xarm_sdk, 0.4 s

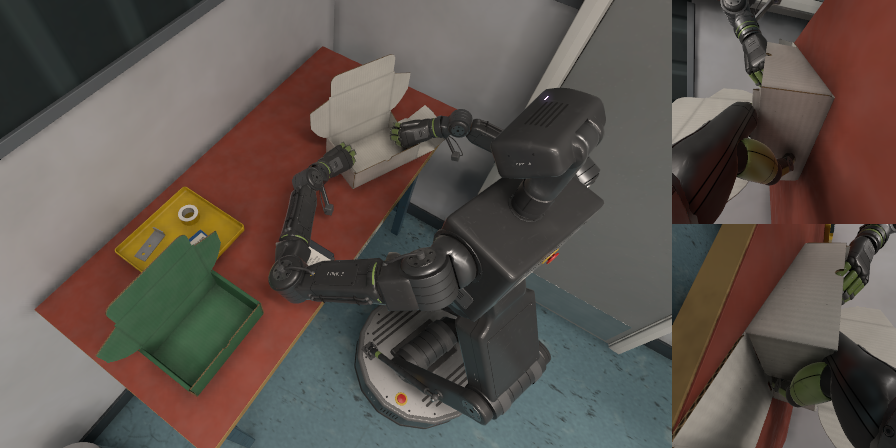R 527 -201 902, 76 -11 -64, 13 99 -1, 0, tips 16 39 124, 20 52 125, 4 51 126, -13 50 122, -27 50 110. L 550 31 914, 61 -37 -70, 26 93 -26, 23, tips 15 -40 122, 21 -80 125, 4 -77 124, -12 -76 121, -28 -82 110. Base. Camera -99 580 1969, 39 -33 -86, -61 -79 3
right.set_servo_cartesian([527.0, -200.7, 901.8, -178.9, 50.2, 173.2])
right.set_gripper_position(0)
right.move_thumb(15.9, 39.3, 123.9)
right.move_index(20.5, 52.1, 125.2)
right.move_middle(4.0, 51.1, 126.0)
right.move_ring(-12.8, 50.5, 121.9)
right.move_little(-27.2, 49.9, 109.6)
left.set_servo_cartesian([550.2, 31.3, 914.1, -160.0, 41.4, 177.7])
left.set_gripper_position(206)
left.move_thumb(15.5, -40.0, 122.2)
left.move_index(20.8, -79.9, 125.0)
left.move_middle(4.5, -76.7, 124.3)
left.move_ring(-12.5, -76.0, 121.5)
left.move_little(-27.5, -81.6, 109.5)
base.move(0.0, 0.0, 0.0)

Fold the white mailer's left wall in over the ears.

right.set_servo_cartesian([527.4, -202.2, 893.6, -179.6, 51.3, 173.4])
right.move_thumb(17.5, 60.0, 115.0)
right.move_index(19.8, 40.4, 120.1)
right.move_middle(4.5, 44.3, 122.6)
right.move_ring(-11.7, 47.5, 120.3)
right.move_little(-26.9, 49.0, 109.3)
left.set_servo_cartesian([548.4, 28.9, 892.7, -166.8, 41.8, 176.5])
left.set_gripper_position(45)
left.move_thumb(16.6, -52.9, 117.3)
left.move_index(20.6, -71.4, 124.0)
left.move_middle(4.0, -76.3, 124.3)
left.move_ring(-12.5, -75.3, 121.3)
left.move_little(-27.7, -81.6, 109.5)
